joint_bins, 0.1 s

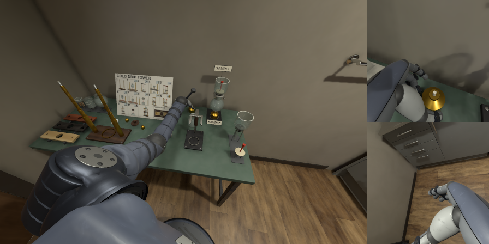R joints -21 61 72 121 81 -95 96, 387 -499 397, 63 59 -50, 42 -81 -42, 96, tips 15 -12 123, 21 106 124, 4 106 125, -13 107 122, -28 104 102. L joints 40 19 7 53 -1 -45 67, 745 476 60, 59 -25 -77, -39 -92 0, 48, tips 16 -4 124, 15 -90 125, 6 -44 75, -10 -40 67, -22 -39 60. Torso joints 613. Head 38 44. Camera 114 51 628, 56 44 -70, 62 -79 0

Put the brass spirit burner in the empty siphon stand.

128 128 128 128 128 128 128 255 128 128 128 128 128 128 128 128 128 128 128 128 128 128 128 130 127 128 120 126 134 129 129 128 128 128 128 128 128 128 128 128 128 128 128 128 128 128 128 128 128
